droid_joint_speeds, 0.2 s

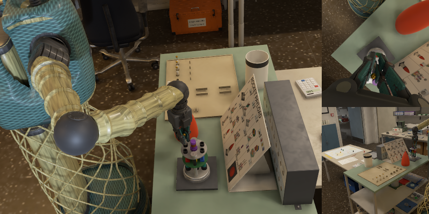R joints 136 74 24 130 -95 -67 -62, 512 -402 208, 0 0 -100, 92 39 -1, 11. Torso joints 796. Base. Camera 419 -1478 1349, 2 74 -67, 98 -14 -13

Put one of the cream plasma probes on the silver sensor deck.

[-0.03, -0.02, 0.00, -0.01, -0.01, 0.03, 0.01, 1.00, 0.000, 0.000, 0.000, 0.00]
